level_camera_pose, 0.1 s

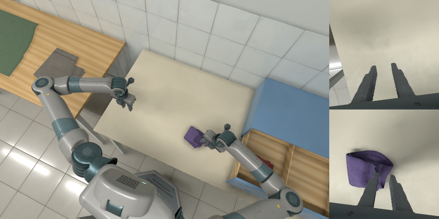R 236 1217 319, -22 96 19, 73 29 -62, 27. L -220 1152 517, 0 100 0, 90 0 -43, 36. Base. Camera 1264, 0 92 40, 100 0 0
R559804330478596519573529438027 L445788379500600500590500457036 B500500500

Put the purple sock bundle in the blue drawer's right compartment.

R562803327477596519573529439036
